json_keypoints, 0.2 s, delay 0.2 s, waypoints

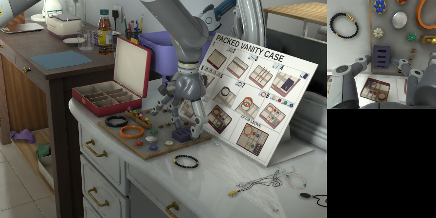R 681 30 44, 0 0 -100, -17 98 0, 55, tips 0 -41 176, 30 124 157, 0 38 178, -30 122 159. Camera 101 -1038 613, 39 83 -39, 91 -42 2
{"arm": {"points": [681.3, 30.3, 163.7, 687.9, -6.8, 43.8, 674.8, 67.2, 43.7], "thumb": [0.0, -40.6, 175.5], "index": [30.3, 124.4, 156.9], "middle": [0.0, 37.8, 177.7], "ring": [-30.3, 122.2, 159.3]}}

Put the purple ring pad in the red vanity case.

{"arm": {"points": [681.8, 29.7, 163.7, 687.1, -3.2, 43.5, 675.5, 63.7, 43.9], "thumb": [0.0, -34.6, 175.5], "index": [30.3, 124.7, 156.7], "middle": [0.0, 31.8, 177.7], "ring": [-30.3, 124.9, 156.9]}}
